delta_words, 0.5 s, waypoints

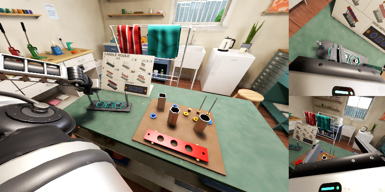R 354 3 74, -1 7 100, 91 -40 4, 110. L -291 332 485, -8 76 64, 99 0 13, 4. Base. Head 41 38. Camera 460, 0 61 79, 100 0 0

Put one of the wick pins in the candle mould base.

R right 0 L down 1 tipaway 0 open 13 B500500500 E499500
